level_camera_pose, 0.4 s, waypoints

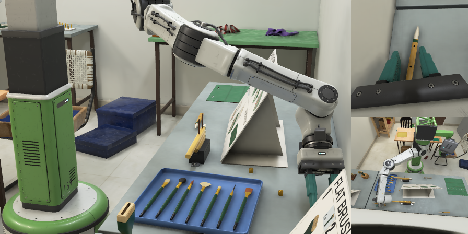R 331 523 950, -2 72 -69, -100 0 3, 40. Base. Camera 1373, 0 32 95, 100 1 0
R583631488498572431400500503040 B500500500

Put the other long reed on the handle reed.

R583638488498572431400501503032
